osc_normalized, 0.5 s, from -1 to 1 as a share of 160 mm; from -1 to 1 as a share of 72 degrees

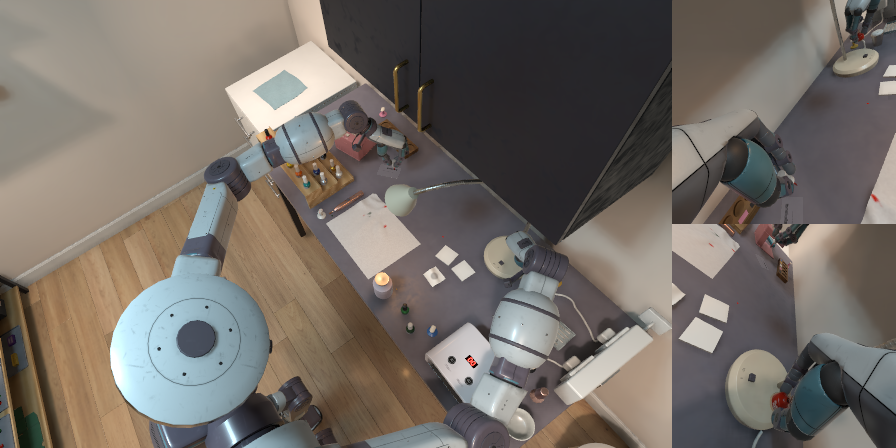R 946 -63 94, 26 -12 -96, 36 93 -2, 11, tips 21 36 153, 23 80 154, 9 55 78. L 855 468 140, 0 -1 -100, -86 50 0, 3, tips 20 -46 153, 34 -68 155, 9 -71 154. Base. Camera 316 -329 1339, 17 50 -85, 83 -54 -16

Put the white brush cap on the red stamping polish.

[-0.182, 0.650, -0.097, -0.034, 0.010, 0.074, 1.00, 0.000, 0.000, 0.000, 0.000, 0.000, 0.000, 0.000, 0.000, 0.000, 0.000, 0.000, 0.000, 0.000, 0.000, 0.000, 1.00, 0.000, 0.000, 0.000, 0.000, 0.000, 0.000, 0.000, 0.000, 0.000, 0.000, 0.000, 0.000]
